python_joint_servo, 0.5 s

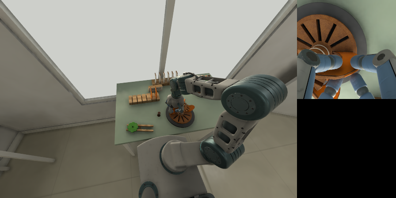R joints 96 -115 10 120 9 52 -31, 350 -100 106, -1 -11 -99, 73 68 -8, 26, tips 0 -23 157, 22 0 157, 0 22 157, -22 0 157. Torso joints 581. Base. Camera 13 149 724, 59 -11 -80, -18 -98 0
arm.servo_j([1.682, -2.014, 0.183, 2.092, 0.164, 0.902, -0.549])
arm.gripper.move(0.026)
arm.move_thumb(0.000, -0.023, 0.157)
arm.move_index(0.022, 0.000, 0.157)
arm.move_middle(0.000, 0.022, 0.157)
arm.move_ring(-0.022, 0.000, 0.157)
torso.move(0.581)
base.move(0.000, 0.000, 0.000)

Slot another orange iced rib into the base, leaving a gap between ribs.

arm.servo_j([1.632, -1.974, 0.095, 1.982, 0.190, 1.102, -0.475])
arm.gripper.move(0.027)
arm.move_index(0.023, 0.000, 0.157)
arm.move_middle(0.000, 0.023, 0.157)
arm.move_ring(-0.023, 0.000, 0.157)
